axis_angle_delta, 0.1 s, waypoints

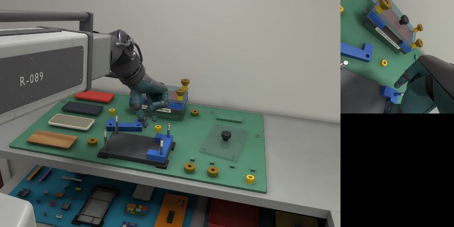R 619 -253 94, -24 -17 -96, 82 -56 -10, 12, tips 15 26 122, 15 70 123, 6 36 87, -8 31 78, -18 32 71. Base. Camera -166 -246 536, 88 -7 -47, -5 -100 5

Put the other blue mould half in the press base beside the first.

position: 6.2 4.7 -2.0; rotation: 0.10 0.02 1.00 23.9; gripper: 1.3; thumb: 0.0 -0.1 0.0; index: 0.0 0.0 0.1; middle: 0.0 0.0 0.0; ring: 0.0 0.0 0.0; little: 0.0 0.1 0.0
base: 0.0 0.0 0.0
